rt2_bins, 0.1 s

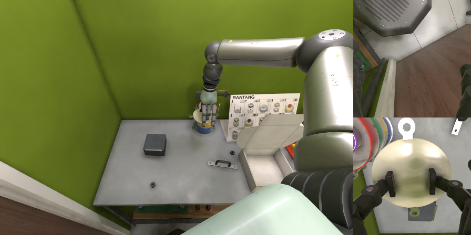R 554 -385 1086, -1 1 -100, -94 33 1, 59, tips 0 -40 145, 23 78 145, 0 36 147, -23 78 145. L 163 196 815, -22 0 -98, -56 82 12, 126, tips 0 76 145, 23 -74 147, 0 -74 147, -23 -74 147. Base. Head -24 46. Camera 126 -35 1602, 63 -28 -72, -41 -91 0

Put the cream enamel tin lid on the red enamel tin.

0 140 116 128 129 128 126 167 128 128 128 128 128 128 128 128 128 128 128 128 128 128 128 128 128 128 0 128 128 128 128 128 128 128 128 128 128 128 128 128 128 128 128 128
